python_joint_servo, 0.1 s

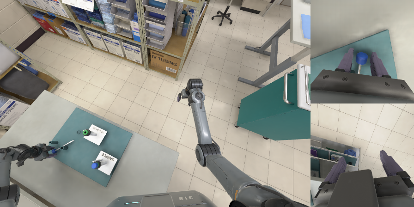R joints 17 0 0 82 3 -98 -3, 529 -252 142, 0 0 -100, 0 -100 0, 94. L joints 3 55 -1 34 -60 -23 -31, 239 729 33, -3 4 -100, 87 50 0, 46. Torso joints 651. Base. Camera 216 -4 908, 36 -3 -93, -7 -100 0
right.servo_j([0.290, 0.007, -0.005, 1.430, 0.054, -1.719, -0.050])
right.gripper.move(0.094)
left.servo_j([0.049, 0.966, -0.009, 0.591, -1.043, -0.403, -0.539])
left.gripper.move(0.046)
torso.move(0.651)
base.move(0.000, 0.000, 0.000)

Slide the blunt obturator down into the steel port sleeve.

left.servo_j([0.069, 0.958, -0.022, 0.563, -1.029, -0.402, -0.559])
